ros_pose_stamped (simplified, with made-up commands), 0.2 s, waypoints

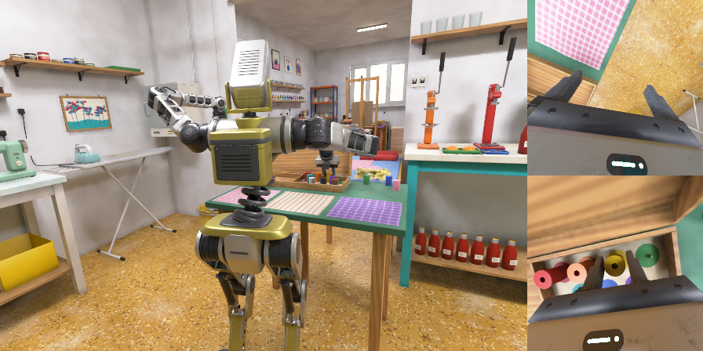R 593 -251 42, 41 -10 -91, -23 -97 0, 38. L 413 280 243, 0 0 -100, 0 100 0, 110. Base. Camera -854 -284 399, 94 26 -23, 26 -97 -5
right_pose: {position: {x: 0.5928, y: -0.2506, z: 0.0425}, orientation: {x: 0.970, y: -0.113, z: 0.212, w: 0.027}}
right_gripper: {position: 0.0382}
left_pose: {position: {x: 0.4129, y: 0.2802, z: 0.2430}, orientation: {x: -0.001, y: 1.000, z: 0.000, w: 0.000}}
left_gripper: {position: 0.1100}
base: {forward: 0.0000, left: 0.0000, turn_left: 0.000}

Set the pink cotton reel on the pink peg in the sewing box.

right_pose: {position: {x: 0.5929, y: -0.2506, z: 0.0616}, orientation: {x: 0.970, y: -0.113, z: 0.213, w: 0.027}}
base: {forward: -0.0001, left: 0.0000, turn_left: 0.000}
